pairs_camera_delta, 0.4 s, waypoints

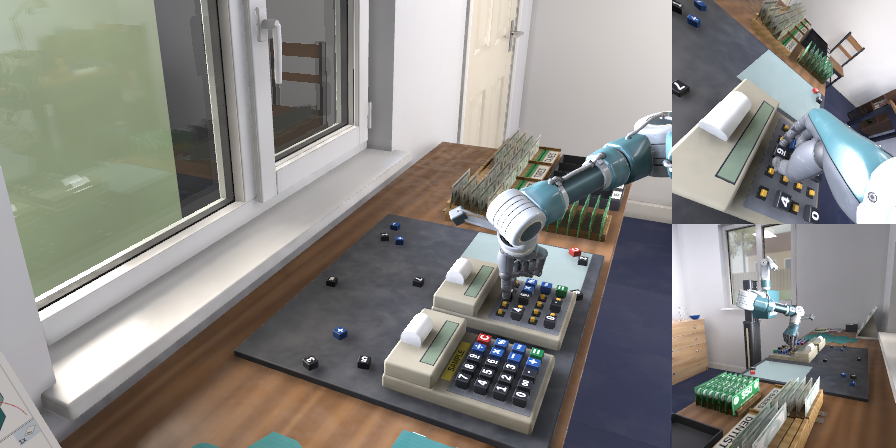R 329 124 1151, 0 91 42, 48 -37 79, 8, tips 15 30 124, 16 61 125, 7 45 62, -10 42 56, -22 42 51. Base. Camera 1413, -1 -91 -42

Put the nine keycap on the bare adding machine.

position x=+0 y=+0 z=+0 grip=+5 thumb thumb_x=+0 thumb_y=-3 thumb_z=+0 index index_x=+0 index_y=+4 index_z=+0 middle middle_x=+0 middle_y=+0 middle_z=+0 ring ring_x=+0 ring_y=-1 ring_z=+0 little little_x=+0 little_y=+0 little_z=+0 | base forward=+0 left=+0 turn_left=+0.0
